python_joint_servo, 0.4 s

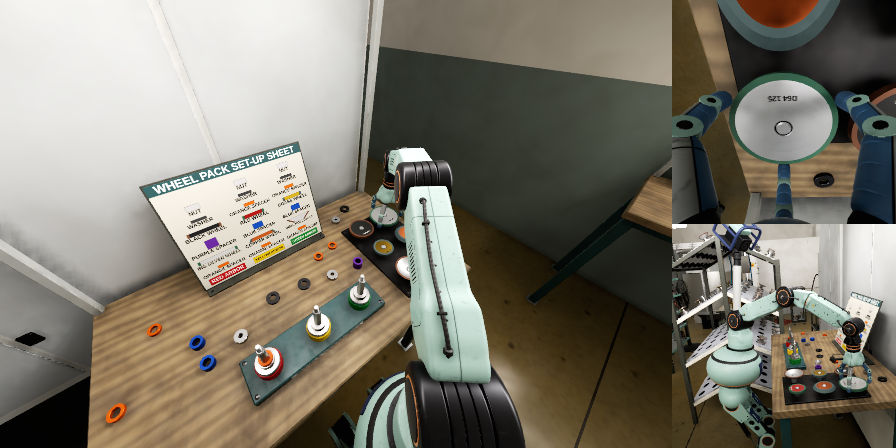R joints 40 56 54 6 63 -101, 496 -436 900, 1 0 -100, 53 85 0, 125, tips 0 -71 146, 61 35 147, -61 35 147. Torso joints 281. Base. Head -36 44. Camera 38 161 1536, 58 -43 -69, -59 -80 0
arm.servo_j([0.706, 0.983, 0.942, 0.098, 1.108, -1.759])
arm.gripper.move(0.125)
arm.move_thumb(0.000, -0.071, 0.146)
arm.move_index(0.061, 0.035, 0.147)
arm.move_middle(-0.061, 0.035, 0.147)
torso.move(0.281)
base.move(0.000, 0.000, 0.000)
head.move(-0.636, 0.765)

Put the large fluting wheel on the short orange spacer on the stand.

arm.servo_j([0.705, 0.987, 0.943, 0.098, 1.102, -1.759])
arm.gripper.move(0.107)
arm.move_thumb(0.000, -0.065, 0.148)
arm.move_index(0.051, 0.030, 0.149)
arm.move_middle(-0.051, 0.030, 0.148)
